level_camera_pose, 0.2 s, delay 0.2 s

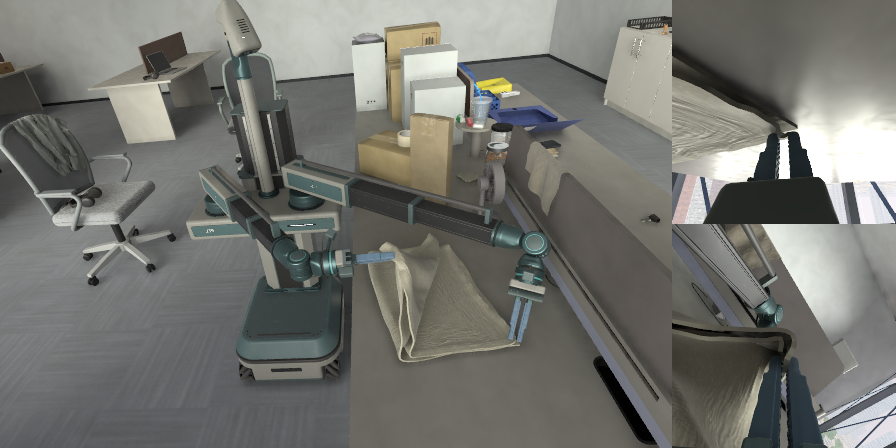R 74 638 840, 100 -5 -4, -6 -79 -61, 5. L 368 824 712, -35 72 -60, 90 8 -43, 8. Camera 848, -6 53 85, 99 10 0
R518660460600495496494421439005 L592706428465572440590508457008

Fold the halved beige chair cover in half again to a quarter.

R518659460600495496493421439000 L593706427466572440590507457013
